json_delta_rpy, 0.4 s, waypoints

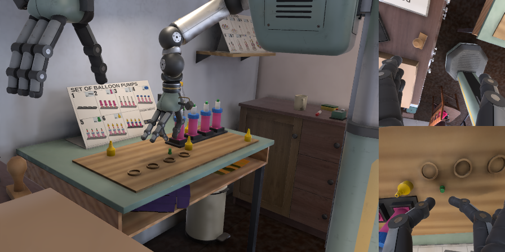R 469 -196 74, -1 -1 -100, 22 97 -1, 22, tips 0 -21 145, 23 102 129, 0 19 147, -23 97 134. L 333 354 323, 0 0 -100, 0 -100 0, 126, tips 0 76 145, 23 -74 147, 0 -74 147, -23 -74 147. Base. Camera -74 724 398, 44 -86 -26, -88 -47 5

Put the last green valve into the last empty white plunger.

{"right": {"position": {"x": -0.2, "y": 0.4, "z": -19.5}, "rotation": {"roll": 0.3, "pitch": -0.1, "yaw": 0.0}, "grip": 0.17, "thumb": {"thumb_x": 0.0, "thumb_y": 1.3, "thumb_z": -0.1}, "index": {"index_x": 0.0, "index_y": -0.2, "index_z": 0.8}, "middle": {"middle_x": 0.0, "middle_y": 0.9, "middle_z": 0.0}, "ring": {"ring_x": 0.0, "ring_y": 4.0, "ring_z": -3.0}}, "left": {"position": {"x": -0.5, "y": -0.9, "z": 0.3}}, "base": {"forward": 0.0, "left": 0.2, "turn_left": 0.0}}
